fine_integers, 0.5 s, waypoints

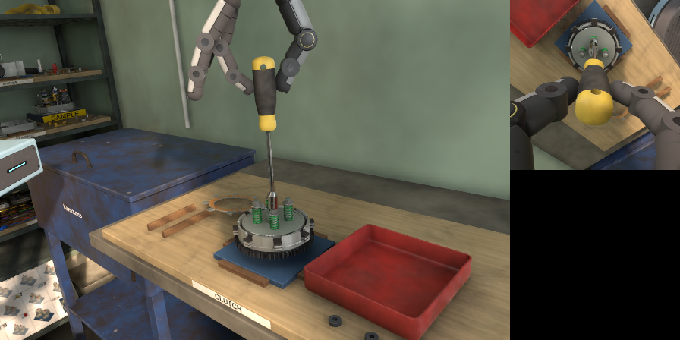R 700 -26 314, 0 0 -100, -100 -9 0, 26, tips 0 -27 175, 30 95 176, 0 23 177, -30 100 175. Camera 723 -590 371, -7 94 -32, 100 5 -7
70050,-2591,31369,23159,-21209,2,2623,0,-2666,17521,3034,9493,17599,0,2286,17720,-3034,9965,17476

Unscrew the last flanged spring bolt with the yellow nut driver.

70122,-2738,30900,28991,-12043,16,1150,0,-1359,17087,3034,9472,17608,0,254,16984,-3034,9939,17491
